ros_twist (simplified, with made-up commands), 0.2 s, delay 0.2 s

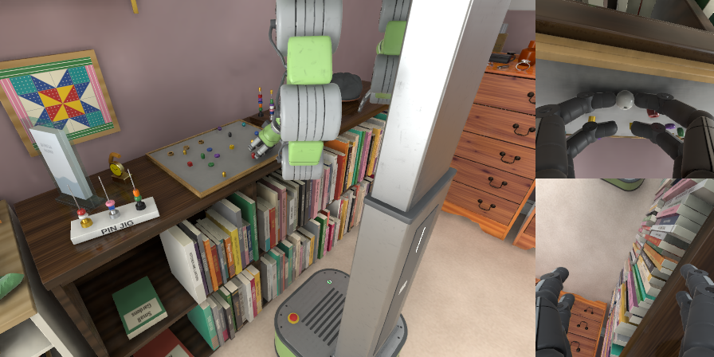R 252 -526 85, 0 0 -100, 91 41 0, 126, tips 18 -74 147, 18 74 147, -18 74 147, -18 -74 147. L 442 16 22, 61 11 -79, -18 98 0, 17, tips 18 17 131, 18 -17 131, -18 -16 131, -18 15 131. Base. Camera -303 665 549, 61 -57 -55, -69 -72 -3

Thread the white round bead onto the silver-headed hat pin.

right_twist: {linear: {x: 0.000, y: 0.000, z: 0.000}, angular: {x: 0.00, y: 0.00, z: 0.00}}
right_gripper: {position: 0.126}
right_thumb: {thumb_x: 0.000, thumb_y: 0.000, thumb_z: 0.000}
right_index: {index_x: 0.000, index_y: 0.000, index_z: 0.000}
right_middle: {middle_x: 0.000, middle_y: 0.000, middle_z: 0.000}
right_ring: {ring_x: 0.000, ring_y: 0.000, ring_z: 0.000}
left_twist: {linear: {x: 0.000, y: 0.000, z: 0.000}, angular: {x: 0.00, y: 0.00, z: 0.00}}
left_gripper: {position: 0.013}
left_thumb: {thumb_x: 0.000, thumb_y: -0.006, thumb_z: -0.004}
left_index: {index_x: 0.000, index_y: 0.013, index_z: -0.009}
left_middle: {middle_x: 0.000, middle_y: 0.013, middle_z: -0.005}
left_ring: {ring_x: 0.000, ring_y: -0.010, ring_z: -0.010}
cmd_vel: {linear: {x: 0.000, y: 0.000}, angular: {z: 0.00}}
